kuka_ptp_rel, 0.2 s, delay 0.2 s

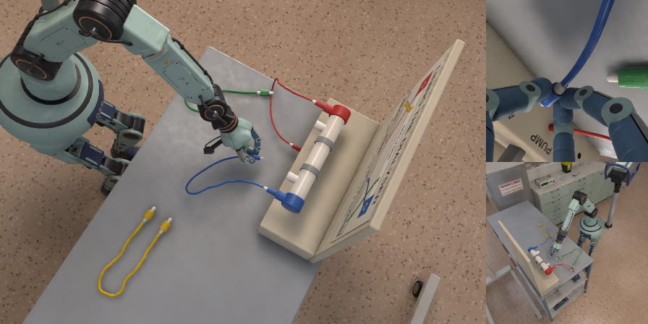R joints 9 25 111 -39 4 -69, 562 -113 70, 52 -15 -84, -8 97 -23, 5, tips 0 -23 145, 2 0 145, -8 0 148. Torso joints 256. Base. Camera 518 -580 1393, 2 31 -95, 98 16 7

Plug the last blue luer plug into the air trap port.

PTP_REL {A1 0.38, A2 3.77, A3 -6.32, A4 9.10, A5 3.85, A6 -0.07}
GRIP(21.0)
